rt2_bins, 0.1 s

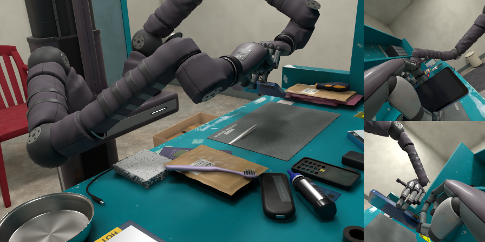R 616 69 908, -1 78 -63, -2 63 78, 0, tips 17 36 121, 18 48 122, 6 36 73, -9 34 64, -22 33 57. L 566 125 872, 2 -64 -77, -2 77 -64, 71, tips 15 3 140, 23 -83 140, 7 -83 141, -9 -37 58, -24 -36 52. Camera 1054 -662 1136, -65 67 -37, 73 68 -7

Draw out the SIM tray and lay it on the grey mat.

0 128 126 129 128 128 128 255 128 128 128 128 128 128 128 128 128 128 128 128 128 128 128 128 128 128 128 128 128 130 128 128 128 128 128 128 128 128 128 128 128 128 128 128 128
